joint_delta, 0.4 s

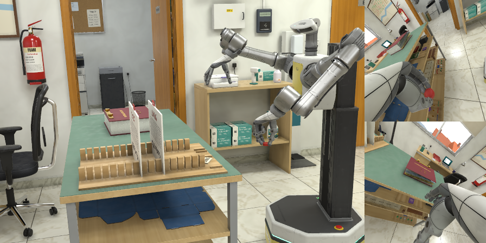R joints 102 32 -61 96 -110 99 -99, 556 76 1060, 0 0 -100, 100 0 0, 104, tips 9 -10 133, 25 112 135, 7 113 135, -11 113 131. L joints 43 123 -90 112 -11 31 82, 384 548 860, 0 0 -100, -78 63 0, 20, tips 15 -28 134, 26 -66 135, 8 -63 135, -12 -47 60. Torso joints 602. Base. Camera 653 2168 1333, 5 -97 -23, -100 -4 -3

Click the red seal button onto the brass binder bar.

R499500502500499501498500 L507500495500496501504485t498486497i498507498m499507497r500500500 T503 B500500500
